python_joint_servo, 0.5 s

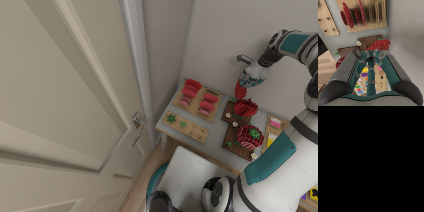R joints -3 25 93 3 61 65, 625 42 266, 2 4 -100, 45 -89 -3, 9, tips 0 -11 147, 10 -3 147, 7 12 147, -7 12 146, -8 -2 150. Torso joints 710. Base. Camera 1 219 831, 44 24 -87, 48 -88 0
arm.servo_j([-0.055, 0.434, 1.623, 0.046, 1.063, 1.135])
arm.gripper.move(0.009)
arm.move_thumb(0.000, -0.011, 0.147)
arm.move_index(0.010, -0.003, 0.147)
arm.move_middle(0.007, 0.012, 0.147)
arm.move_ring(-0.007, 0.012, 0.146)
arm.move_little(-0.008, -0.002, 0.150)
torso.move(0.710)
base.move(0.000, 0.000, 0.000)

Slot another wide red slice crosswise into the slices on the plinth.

arm.servo_j([0.007, 0.397, 1.610, 0.007, 1.130, 1.460])
arm.gripper.move(0.000)
arm.move_thumb(0.000, -0.008, 0.144)
arm.move_index(0.006, 0.000, 0.144)
arm.move_middle(0.004, 0.007, 0.144)
arm.move_ring(-0.005, 0.007, 0.144)
arm.move_little(-0.002, 0.003, 0.146)
